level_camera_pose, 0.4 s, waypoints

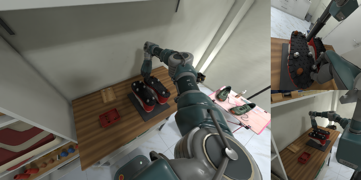R 96 484 542, -1 100 0, -19 0 -98, 14, tips 15 26 124, 15 68 125, 7 43 71, -10 41 64, -22 40 58. Base. Head -30 49. Camera 678, 0 76 65, 100 0 0
R524621386499600500481500402014t500500500i500500500m500500500r500500500l500500500 B500500500 E500500

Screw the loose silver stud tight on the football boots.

R524621385501600500567500426014t500499500i499500500m499500503r500499502l500500501
